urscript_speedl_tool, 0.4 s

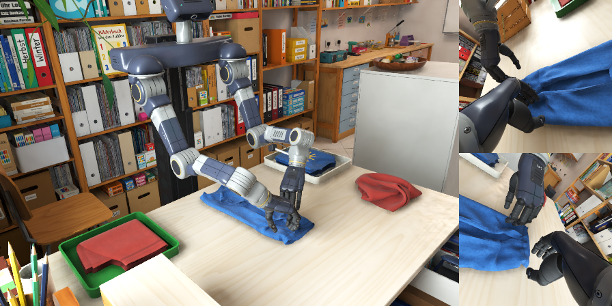R 135 652 944, 10 99 3, 94 -11 33, 32, tips 15 23 124, 21 71 125, 4 71 125, -13 70 122, -28 73 109. L 178 655 1087, 6 99 10, 46 -12 88, 34, tips 15 -22 124, 21 -71 125, 4 -71 125, -13 -71 122, -27 -74 109. Base. Camera 717, -2 38 92, 100 5 0

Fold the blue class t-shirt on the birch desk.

speedl(in_tool([0.000, 0.001, 0.000, 0.00, 0.00, 0.00]), a=5) # right
rq_move(169) # right
set_thumb([0.000, 0.000, 0.000]) # right
set_index([0.000, 0.000, 0.000]) # right
set_middle([0.000, 0.000, 0.000]) # right
set_ring([0.000, 0.000, 0.000]) # right
set_little([0.000, 0.000, 0.000]) # right
speedl(in_tool([-0.120, 0.001, -0.001, 0.35, 0.01, -0.04]), a=5) # left
rq_move(164) # left
set_thumb([0.000, 0.000, 0.000]) # left
set_index([0.000, 0.000, 0.000]) # left
set_middle([0.000, 0.000, 0.000]) # left
set_ring([0.000, 0.000, 0.000]) # left
set_little([0.000, 0.000, 0.000]) # left
set_base([0.000, 0.000, 0.000])
